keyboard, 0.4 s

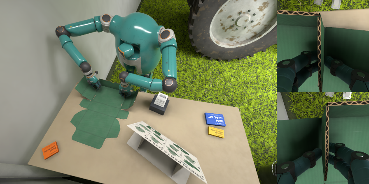R -363 861 627, 6 100 -4, 95 -7 -29, 1, tips 0 -9 145, 12 10 146, -12 9 147. L -112 864 551, -6 100 0, 96 6 -29, 1, tips 0 9 144, 12 -9 146, -12 -8 147. Base. Camera 898, 0 83 56, 100 0 0

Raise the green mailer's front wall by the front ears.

R> d7 r38 w16 k1 z23 thumb 0 -15 1 index 0 14 0 middle 0 14 0 L> d4 r39 w15 k1 z22 thumb 0 14 0 index 0 -12 0 middle 0 -14 -1
